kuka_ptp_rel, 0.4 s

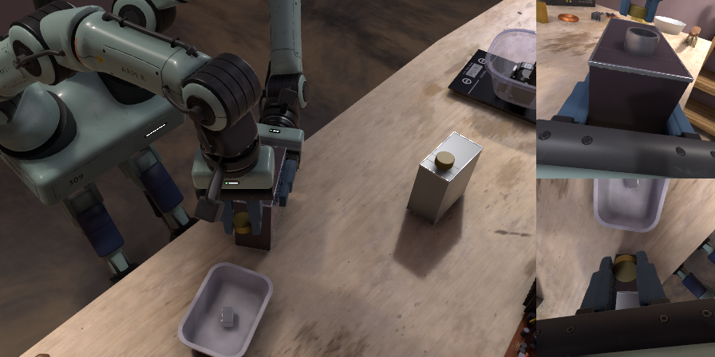R joints -32 45 -32 39 3 91 -123, 497 -88 125, 6 5 -100, -76 -64 -7, 26. L joints 24 29 28 117 103 44 14, 440 8 59, 53 -84 -11, -85 -53 0, 60. Torso joints 275. Camera 836 -399 724, -46 49 -74, 72 69 1

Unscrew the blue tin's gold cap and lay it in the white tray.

R: PTP_REL {A1 2.61, A2 1.50, A3 -4.61, A4 3.61, A5 4.14, A6 -7.03, A7 8.81}
R: GRIP(0.2)
L: PTP_REL {A1 0.00, A2 -0.09, A3 0.03, A4 0.01, A5 -0.01, A6 -0.01, A7 0.07}
L: GRIP(50.2)
